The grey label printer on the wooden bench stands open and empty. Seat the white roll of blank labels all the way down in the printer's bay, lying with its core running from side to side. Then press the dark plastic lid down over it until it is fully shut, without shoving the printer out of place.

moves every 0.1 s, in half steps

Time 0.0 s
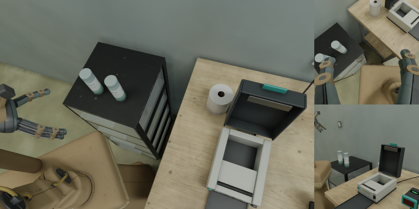C565 R423605293559574533548501413106t500437622i510562623m490562623e425584239

R504500498
R512504504497502499500
R528510510492504497500
R545516520487506495500
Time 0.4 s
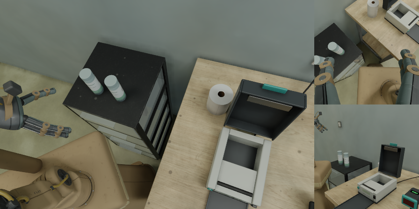C565 R427607295561574529547496412106t500437622i510562623m490562623e424583238

R561522527485508495500
R575530534484508498500
R585536539485508500500
R593542542486506503500
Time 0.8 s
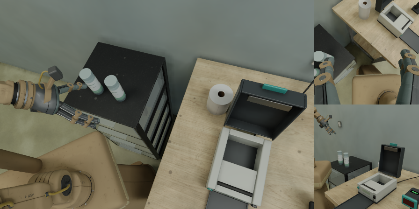C565 R443614302563576515541484410106t500437622i510562623m490562623e414582240

R600546543490502506500
R604550542494498507500
R605552539498498505500
R606554537500496506500
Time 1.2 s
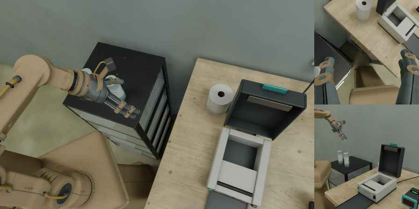C565 R465626311558581511542482411106t500437622i510562623m490562623e412580253

R605556535502494506500
R604556533506492504500
R604558533508492503500
R604560531510492503500
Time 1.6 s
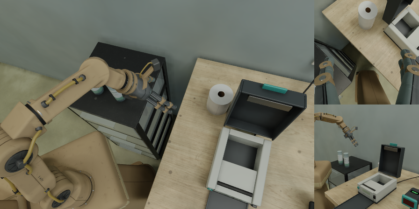C565 R488639319554583517547487413106t500437622i510562623m490562623e423583266

R601560530511492500500
R600562528514490497500
R599566526516490496500
R597568525515492494500
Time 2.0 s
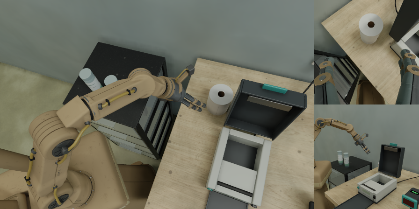C565 R509653325553580528552495415106t500437622i510562623m490562623e438592275

R594568524515494489500
R587566523516494487500
R575562519514496488500
R557556513511498489500
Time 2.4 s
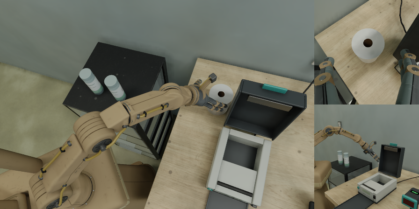C565 R527667330557573537555500416106t500437622i510562623m490562623e452606279

R541548509507498491500
R524532505504498494500
R512516504
R507506501502500499500i500507498
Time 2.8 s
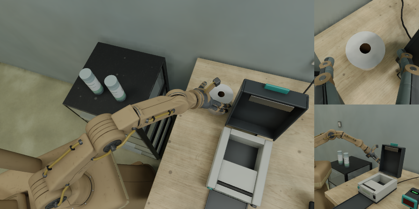C565 R530672331560570539555500416106t500437622i510557625m490562623e456613281

Ri500508497
Ri500510496
hold
R503508507t500501501i500506498m500499501
R504516516t500507503i500501500m500495502
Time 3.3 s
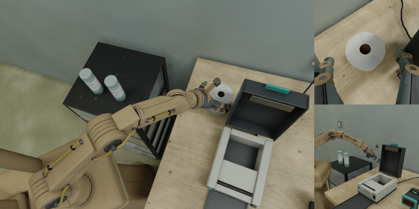C565 R531673331560569539555500416106t500436622i510558625m490563623e456614281

R506530519t500515505i500493502m500488504
R507546517500496500500t500522505i500485503m500483504
R508552510t500518503m500486503
R512552502t500489495i500509496m500507496
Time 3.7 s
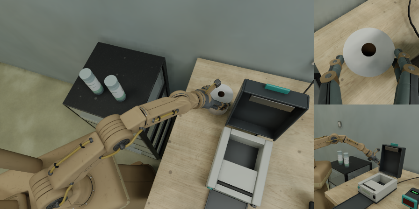C565 R533681334560569540556500417081t500455628i510552626m490549627e458622283

R511548500t500487496i500507498m500510497
R512542502t500501499i500497500m500499499
R509532501t500520501i500483502m500485502
R506522500t500497497i500502498m500502498
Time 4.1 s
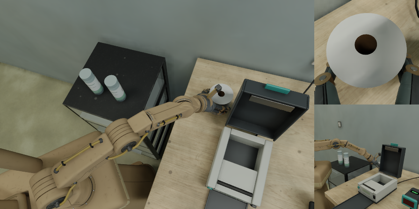C565 R535691335560570540556500417084t500452626i510550626m490550626e460632284

R504512498i500507497m500507497
Rt500489497i500508497m500509497
R502502499t500495499i500503499m500504499
Rt500500499m500501500
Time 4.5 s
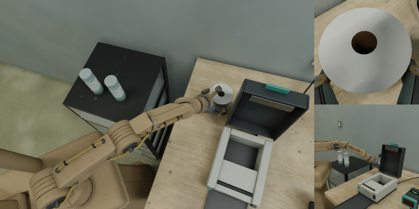C565 R535693335560569540556500417101t500442622i510557623m490557623e460634284

Rt500509500i500495500m500495500
Rt500508500m500495500
Rt500505500i500495500m500496500
Ri500495500m500496500
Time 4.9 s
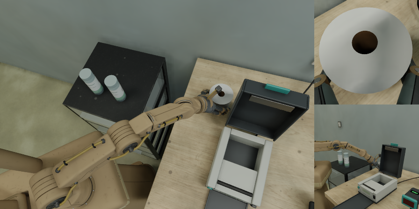C565 R535693335560569540556500417086t500450622i510550623m490550623e460634284

Ri500495500m500496500
Rt500501500i500495500m500496500
Rt500503500i500501500m500496500
Rt500504500i500501500m500496500
Rt500499500i500499500m500501500
Rt500510502i500490501m500492501
Rt500521501i500482501m500483501
Rt500528499i500477501m500477500
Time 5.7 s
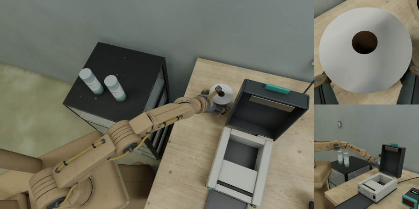C565 R535692335560569540556500417081t500452623i510548623m490547624e460634284

Ri500478500
Rt500528498i500477500m500477499
hold
Rm500478499
hold
R494488502496496502500
R486470508492492501500
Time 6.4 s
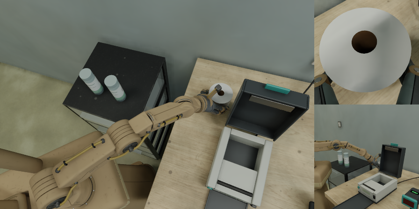C565 R534691336558571540558499418080t500452623i510548623m490546624e460634284

R473454513485484500500
R455448516473472498500
R448450504462464498500
R454450482457460500500
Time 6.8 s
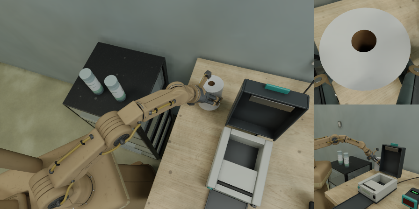C565 R525682338550579534574481435080t500452623i510547624m490546624e456623286

R465450458457458500500
R475452439458458502500
R480456430458458502500
R481460428456456499500
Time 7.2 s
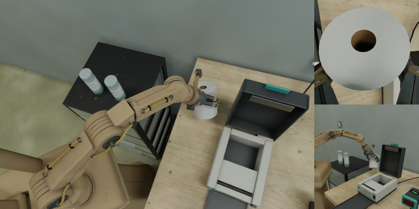C565 R519672325540589521589467470080t500452623i510547624m490545624e454612282

R487462425455456497500
R492462423455456497500
R503466423455458497500
R516470424456456494500
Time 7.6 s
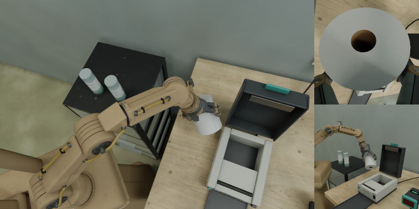C565 R518666309539592504591461513080t500452623i510547624m490545624e452605278

R531476429457456490500
R544482434458456487500
R557490440459456484500
R566498445459456484500
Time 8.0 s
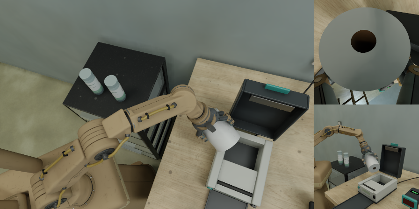C565 R529663295548587490576464554080t500452623i510547624m490545624e454606275

R572504449461456484500
R574510453460456482500
R568516461461460484500
R560518471466464486500
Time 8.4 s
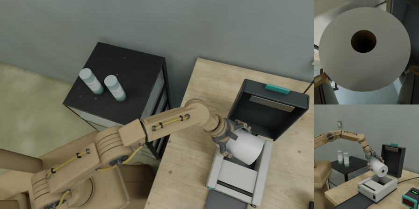C565 R544666286561577484551477583080t500452623i510547624m490545624e460614274

R546522481473470487500
R534524488479476491500
R521518494487484495500
hold
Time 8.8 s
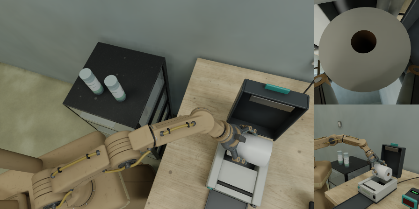C565 R551671284568572484537486592080t500452623i510547624m490545624e463621273

hold
hold
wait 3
R500496496
hold
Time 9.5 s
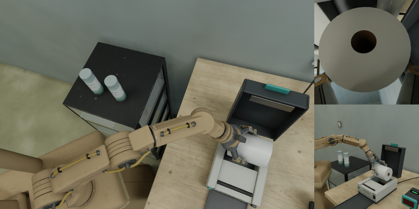C565 R551671284568572484537486592080t500452623i510547624m490545624e463622273

hold
R498498496
R497506497
R497516499
R499526498
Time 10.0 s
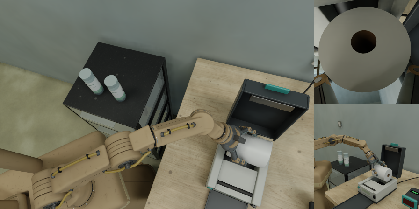C565 R550673284568572484537486592080t500452623i510547624m490545624e463622273

R499534498
R499536498
R499530498
R497522497
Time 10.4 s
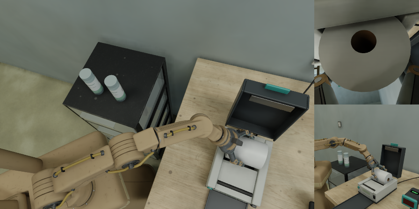C565 R551681284568572484537486592080t500452623i510547624m490545624e464626273

R497514497
R499510498
R501506497t500521499i500484500m500484500
R499502498t500507501i500494501m500495501
